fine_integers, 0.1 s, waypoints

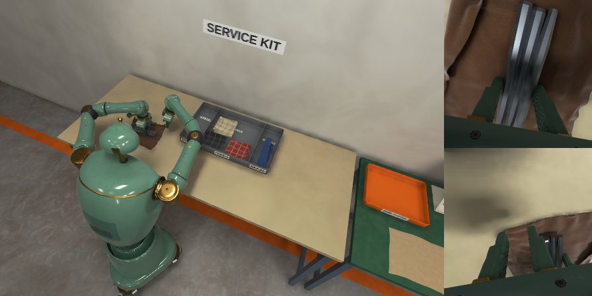R 611 33 81, -3 22 -97, -99 -13 1, 26. L 542 159 30, 0 1 -100, 100 7 0, 41. Base. Camera -350 -621 1287, 60 17 -78, 36 -93 7
61126,3304,8124,-22398,19702,2642,2600,54184,15868,3016,-21366,-22978,-105,4074,0,0,0

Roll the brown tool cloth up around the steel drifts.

61082,3320,8129,-22396,19700,2644,2600,55887,16790,2977,-20941,-23371,-91,3111,1,25,0
